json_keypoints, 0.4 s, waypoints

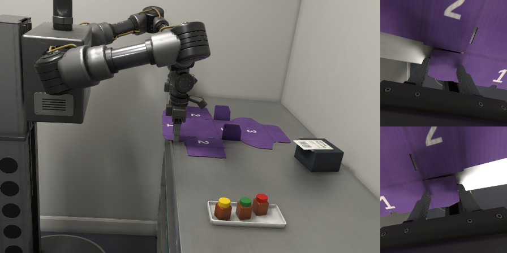R 455 -80 24, 1 6 -100, -9 -99 -6, 57. L 481 216 24, 0 -6 -100, -9 -99 6, 57. Base. Camera 227 -1357 543, 20 92 -35, 98 -17 11
{"right": {"points": [453.3, -86.7, 144.1, 458.0, -41.9, 26.5, 451.1, -118.0, 22.1]}, "left": {"points": [481.9, 223.1, 144.2, 478.0, 178.2, 26.6, 484.9, 254.2, 22.2]}, "base": [0.0, 0.0, 0.000]}

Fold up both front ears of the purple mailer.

{"right": {"points": [453.8, -79.8, 167.0, 458.0, -33.5, 50.2, 451.1, -108.1, 44.5]}, "left": {"points": [481.8, 216.8, 166.9, 477.1, 170.6, 50.0, 484.6, 245.1, 44.4]}}
